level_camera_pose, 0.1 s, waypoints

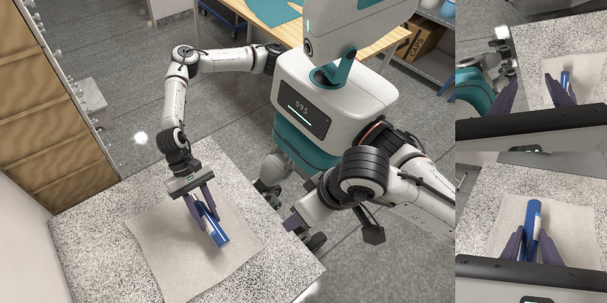R -54 765 325, 36 76 -53, -83 0 -56, 37. L 163 590 262, -12 98 17, -82 0 -57, 64. Base. Camera 817, 0 80 60, 100 0 0
R486691331536576447417500444037 L541648315488598517418500443064 B500500500

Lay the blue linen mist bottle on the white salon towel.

R486694331536577447417500444027 L541648316488598517418500442064
